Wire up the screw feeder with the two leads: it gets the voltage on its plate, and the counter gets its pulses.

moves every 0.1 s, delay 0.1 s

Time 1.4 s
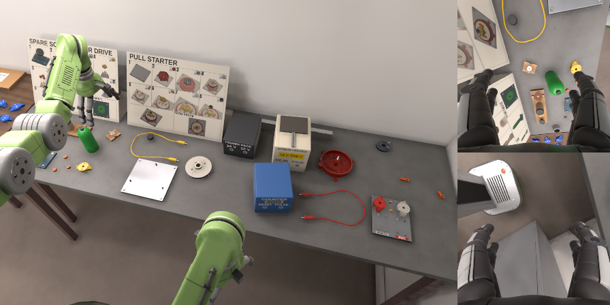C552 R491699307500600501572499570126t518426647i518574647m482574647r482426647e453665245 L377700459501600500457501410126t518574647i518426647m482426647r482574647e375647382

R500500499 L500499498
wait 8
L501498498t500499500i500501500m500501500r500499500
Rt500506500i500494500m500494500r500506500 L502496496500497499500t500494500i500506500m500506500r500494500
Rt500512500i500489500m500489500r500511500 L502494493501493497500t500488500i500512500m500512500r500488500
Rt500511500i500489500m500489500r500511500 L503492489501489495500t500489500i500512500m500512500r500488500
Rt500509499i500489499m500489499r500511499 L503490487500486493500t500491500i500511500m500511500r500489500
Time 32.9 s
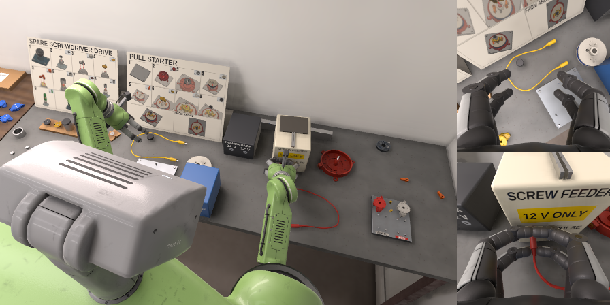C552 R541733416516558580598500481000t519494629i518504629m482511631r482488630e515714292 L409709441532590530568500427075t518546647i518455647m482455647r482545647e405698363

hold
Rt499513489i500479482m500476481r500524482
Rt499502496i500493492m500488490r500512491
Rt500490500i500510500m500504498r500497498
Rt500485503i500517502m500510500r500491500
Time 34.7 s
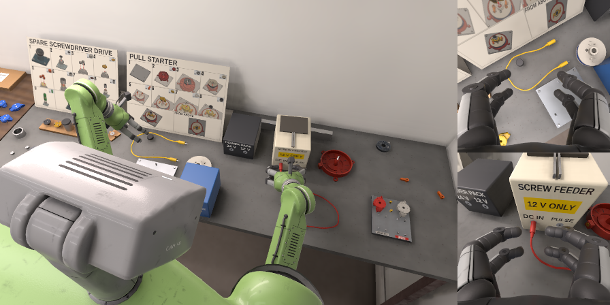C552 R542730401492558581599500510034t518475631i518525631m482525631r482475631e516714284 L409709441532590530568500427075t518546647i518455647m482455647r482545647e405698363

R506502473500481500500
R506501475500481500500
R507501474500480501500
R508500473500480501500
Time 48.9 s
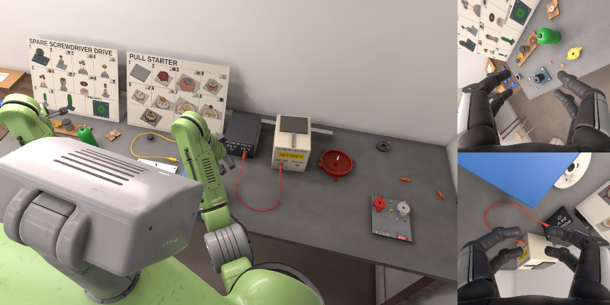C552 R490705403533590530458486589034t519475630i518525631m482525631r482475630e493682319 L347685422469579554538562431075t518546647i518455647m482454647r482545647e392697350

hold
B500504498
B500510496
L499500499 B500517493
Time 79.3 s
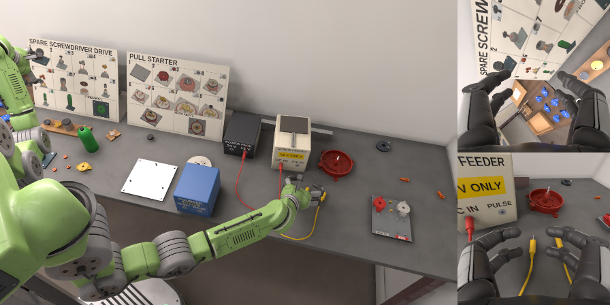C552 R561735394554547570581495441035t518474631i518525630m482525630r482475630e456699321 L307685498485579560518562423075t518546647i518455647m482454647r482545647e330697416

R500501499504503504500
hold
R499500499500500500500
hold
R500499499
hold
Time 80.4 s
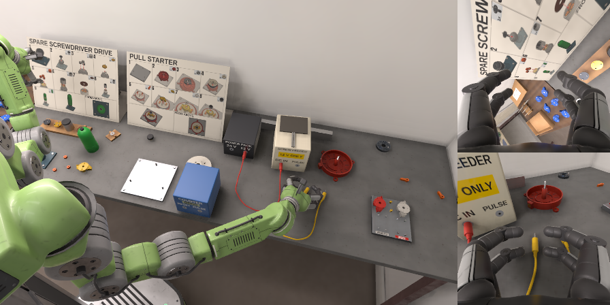C552 R562739395553547571580500440026t519479630i518521630m482521630r482479630e457700322 L307685498485579560518562423075t518546647i518455647m482454647r482545647e330697416

R501506499t500501500i500499500m500500501r500501500
R500505499t500503499i500493498m500493498r500507498
R499503499t500498502i500505503m500505503r500496503
hold
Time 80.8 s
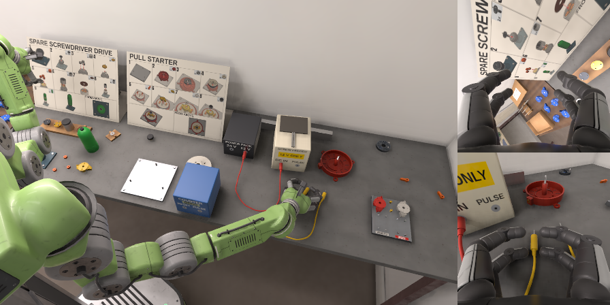C552 R562741395553547571580500440018t519482629i518516629m482516629r482484628e458700322 L307685498485579560518562424075t518546647i518455647m482454647r482545647e330697416

hold
Rt500503501i500497501m500499502r500501502
Rt500506500i500495500m500496501r500504501
Rt500506500
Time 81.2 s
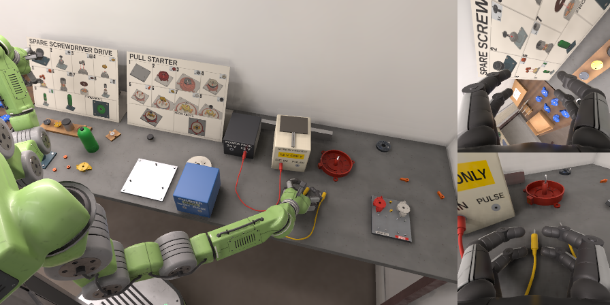C552 R562741394553547571580500440020t519482631i518518631m482518630r482482630e458700322 L307685498485579560518562424075t518546647i518455647m482454647r482545647e330697416

Rt500504500i500495500m500495500r500505500
Rt500503500i500495500m500495500r500505500
Ri500495500m500495500r500505500
Rt500503500i500495500m500495500r500505500
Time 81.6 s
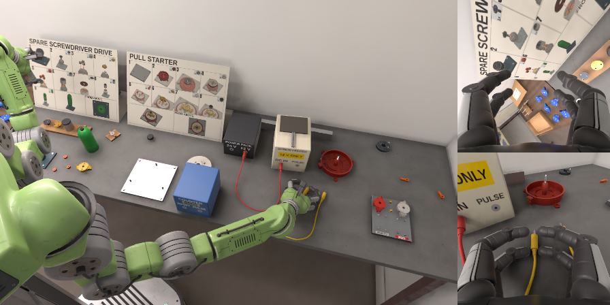C552 R562741395553547571580500440009t519488631i518512631m482513631r482487631e458700322 L307685498485579560518562423075t518546647i518455647m482454647r482545647e330697416

R500502499t500503500i500495500m500495500r500505500
Rt500504500i500495500m500499500r500501500
Rt500504500i500495500
Rt500504500
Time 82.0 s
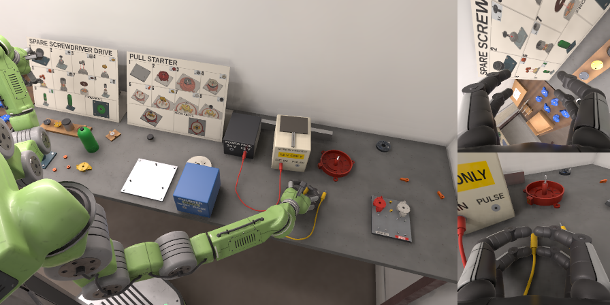C552 R562741394553547571580500440000t519491631i518507631m482511632r482489632e458700322 L307685498485579560518562424075t518546647i518455647m482454647r482545647e330697416

R500502500497500502500t500502500i500499500m500498499r500502499
R500502500494500505500t500503497i500493495m500491496r500509496 L500499499
R500503500493500505500t500509492i500483488m500482489r500518489
R500503500494499504500t500515487i500476479m500474480r500526480
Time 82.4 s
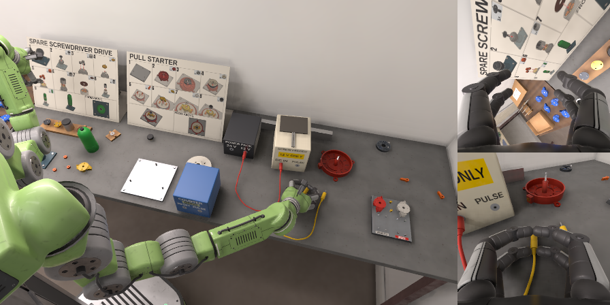C552 R562741395551553568580500440000t519493630i518505631m482511631r482489631e460697323 L307685498485579560518562423075t518546647i518455647m482454647r482545647e330697416

Rt500516487i500475478m500472477r500528477
R500503499499500501500
Ri500476480m500472478
hold
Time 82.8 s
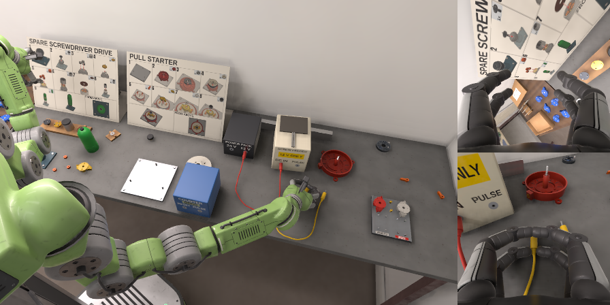C552 R562742395549557566580500440000t519494629i518504629m482511631r482489631e461696324 L307685498485579560518562424075t518546647i518455647m482454647r482545647e330697416

R499501499
R499492499500498500500
R499482499500496500500
R497478501501492500500
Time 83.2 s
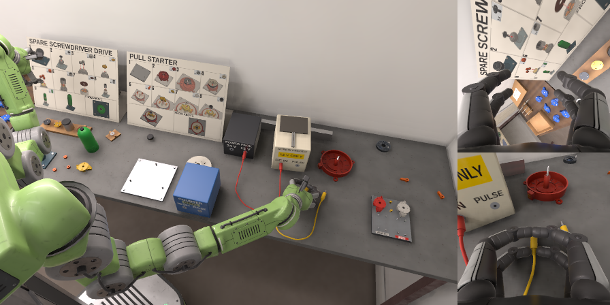C552 R562737395546557568583500444000t519494629i518504629m482511631r482489631e461695323 L307685498485579560518562423075t518546647i518455647m482454647r482545647e330697416

R493483503501489500500
R493489504500486500500
R493493504500484500500
R492496505501483500500
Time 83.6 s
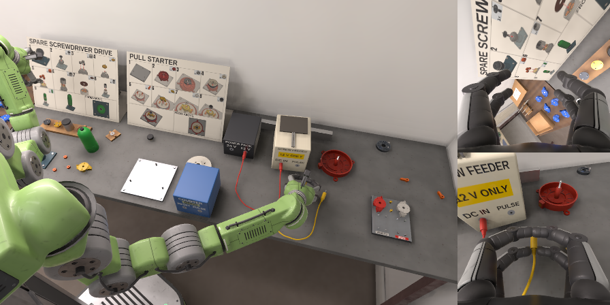C552 R559733397533557575592500460000t519494629i518504629m482511631r482489631e465692323 L307685498485579560518562424075t518546647i518455647m482454647r482545647e330697416

R491497505501482500500
R492497504501483500500
R494498504501485500500
R495499506500490500500
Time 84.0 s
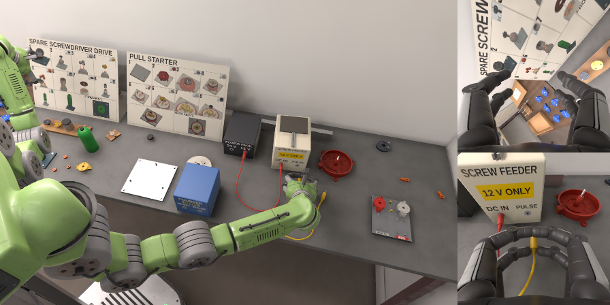C552 R555733400514556582599500483000t519494629i518504629m482511631r482489631e473689324 L307685498485579560518562424075t518546647i518455647m482454647r482545647e330697416

R496500508500495500500
R497501506
R499500503500499500500
hold
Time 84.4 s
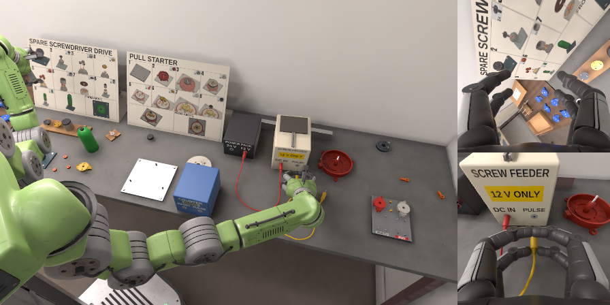C552 R554733403510556582599500488000t519494629i518504629m482511631r482489631e475688326 L307685498485579560518562424075t518546647i518455647m482454647r482545647e330697416

hold
hold
R500499506500501500500
R501499513500502500500
R501499514500502500500
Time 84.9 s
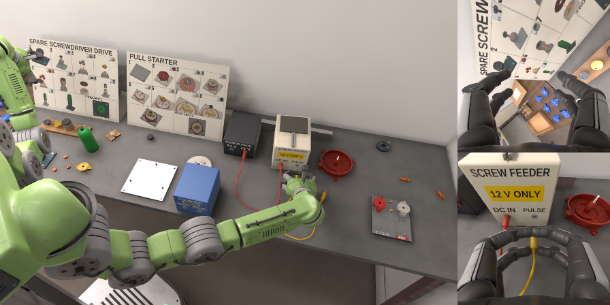C552 R554733405510556582599500488000t519494629i518504629m482511631r482489631e476688327 L307685497485579560518562424075t518546647i518455647m482454647r482545647e330697416

R501499511
R500499508500501500500
R501498505
R500499504
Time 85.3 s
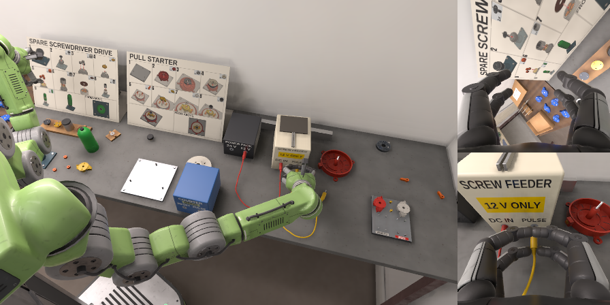C552 R555733409512556582599500486000t519494629i518504629m482511631r482489631e477687329 L307685498485579560518562423075t518546647i518455647m482454647r482545647e330697416

R500499504
hold
R500499501
hold
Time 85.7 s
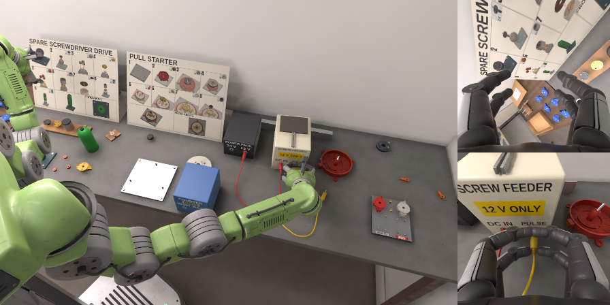C552 R555733411512556582599500486000t519494629i518504629m482511631r482489631e477686330 L307685498485579560518562424075t518546647i518455647m482454647r482545647e330697416

hold
hold
R500499503
R500498506
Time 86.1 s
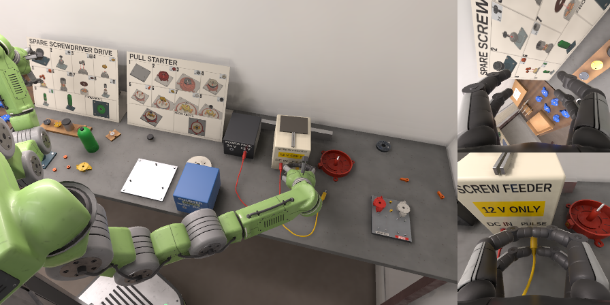C552 R555733412512556582599500486000t519494629i518504629m482511631r482489631e477686330 L307685497485579560518562424075t518546647i518455647m482454647r482545647e330697416

R500498507501499500500
R500498507
R501498509
R500498510
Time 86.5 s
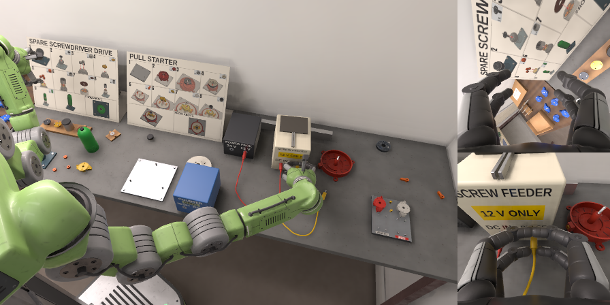C552 R556733413511556582599500486000t519494629i518504629m482511631r482489631e479685332 L307684497485578560518562424075t518546647i518455647m482454647r482545647e330697416

R500497508
Rr500528478
R499498502
R499499499
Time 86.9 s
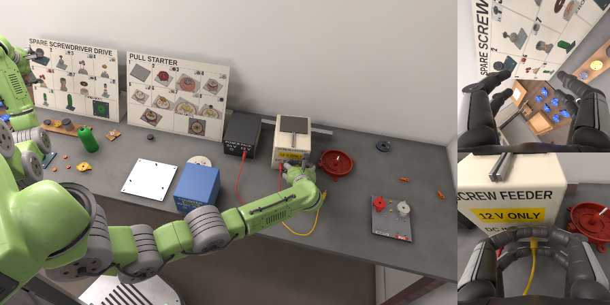C552 R556733413511556582599500486000t519494629i518504629m482511631r482489631e479685332 L307684497485579560518562424075t518546647i518455647m482454647r482545647e330697416

R499499498
R498500498
hold
hold
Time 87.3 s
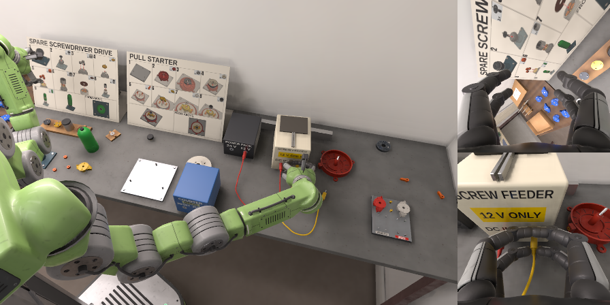C552 R555733413511555582599500486000t519494629i518504629m482511631r482489631e478686332 L307685498485579560518562424075t518546647i518455647m482454647r482545647e330697416

R499499498r500528478
Rt499509493i500485488m500480486r500521485
Rt500496499i500502497m500496495r500504494
Rt500486503i500516501m500508499r500492499
Rt500486503i500517502m500511499r500490499
Rt500489502m500512501r500488501
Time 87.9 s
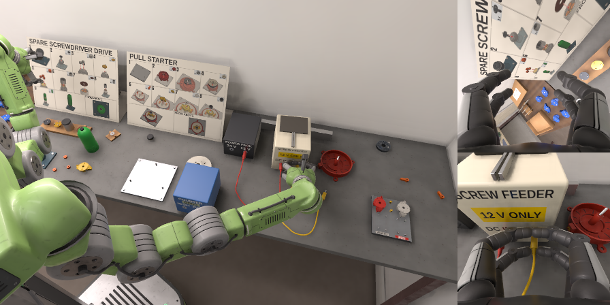C552 R555733413511556582599500486015t519483631i518514629m482516630r482484630e478686331 L307685498485579560518562423075t518546647i518455647m482454647r482545647e330697416

Rm500506501r500494501
Rt500499499r500498500
Rm500499500
Rr500501500
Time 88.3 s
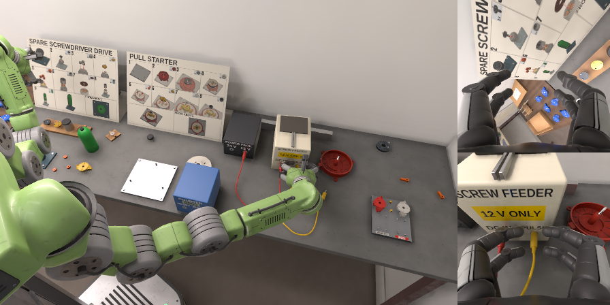C552 R555733413511556582599500486026t519479631i518520630m482522630r482478630e478686331 L307685498485579560518562424075t518546647i518455647m482454647r482545647e330697416

R499498498
R497490493
R495481488499499499500t500497500i500504500m500503500r500497500
R489477488497498496500t500496500i500505500m500504500r500496500
